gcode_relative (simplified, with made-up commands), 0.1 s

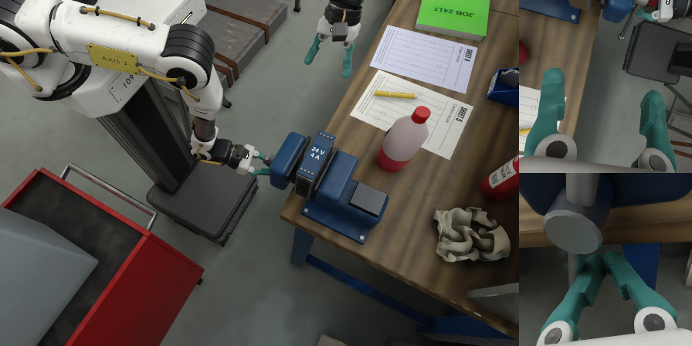R 436 -28 14, 92 24 -30, 26 -97 0, 0. L 491 136 269, 0 -37 -93, -100 1 0, 72. Camera 632 -351 762, -26 36 -90, 87 49 -6

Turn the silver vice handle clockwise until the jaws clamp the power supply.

T1 G91 G1 X0.4 Y12.3 Z19.2
T2 G91 G1 X0.2 Y0.5 Z-0.1
